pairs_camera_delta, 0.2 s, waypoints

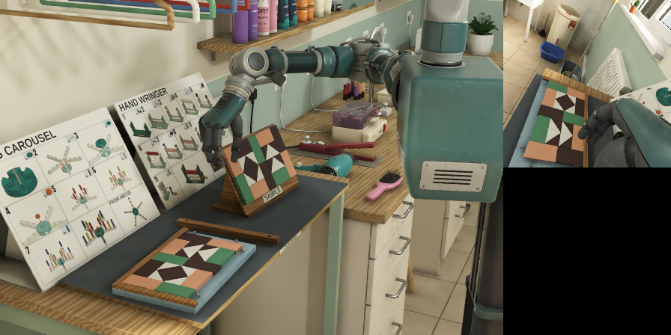R -56 -19 1561, 4 97 22, -65 19 -73, 32, tips 15 21 124, 24 69 125, 6 69 125, -10 40 66, -21 39 60. Base. Camera 1609, 1 -94 -34

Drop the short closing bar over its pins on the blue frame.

position x=+3 y=-33 z=+43 rotation rx=+0.4 ry=+9.0 rz=+0.2 grip=-4 thumb thumb_x=+0 thumb_y=+4 thumb_z=+0 index index_x=+0 index_y=+0 index_z=+0 middle middle_x=+0 middle_y=-1 middle_z=+0 ring ring_x=+0 ring_y=+0 ring_z=+0 little little_x=+1 little_y=+0 little_z=+0
